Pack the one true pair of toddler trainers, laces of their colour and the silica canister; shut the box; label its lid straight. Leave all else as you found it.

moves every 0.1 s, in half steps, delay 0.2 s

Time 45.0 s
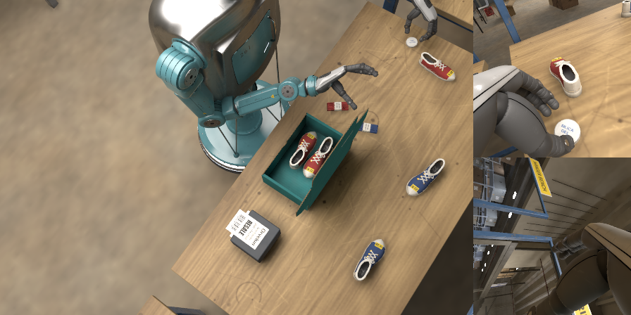C571 R555848409584512446548435559096t515488623i521606624m504606625e435877408 L611892481475591465418500558041t515481624i521425625m504425626e556814552

Re517484422
Re521478418
Re525470417
Re530462418
Re535456422
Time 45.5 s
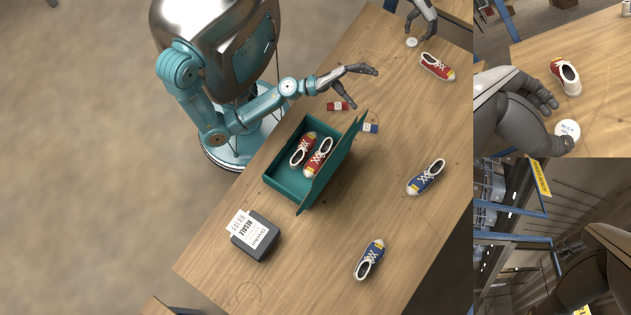C571 R555848409584512446548435559096t515488623i521606624m504606625e440872388 L611892481475591465418500558041t515481624i521425625m504425626e556814552

Re539452429
Re541448435
Re542442442
R500500500e546438449
R502504499507500502500e539450466
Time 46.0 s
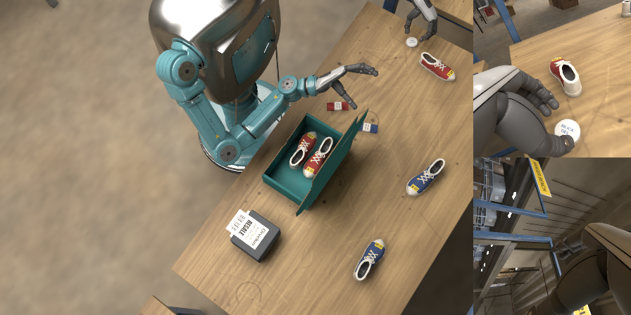C571 R555848409584512446547435560096t515488623i521606624m504606625e451859370 L611892481475591465418500558041t515481624i521425625m504425626e556814552

R503510500521504503500e522484494
R503516503534506502500e506514519
R500520506538508504500e499526530
R500520503540508503500e497526530
R500520503538508501500e497524530
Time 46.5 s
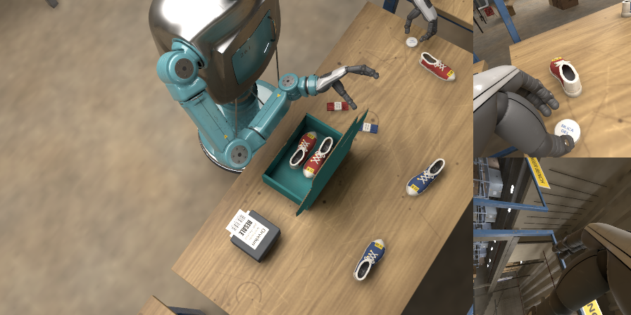C571 R556851409582522447550427546096t515488623i521606624m504606625e456856369 L611892481475591465418500558041t515481624i521425625m504425626e556814552

R500520503538508501500
R500520503538510504500
R498520501538510504500e500516524
R497522503538510501500e503512521
R494522502537512500500e498514525
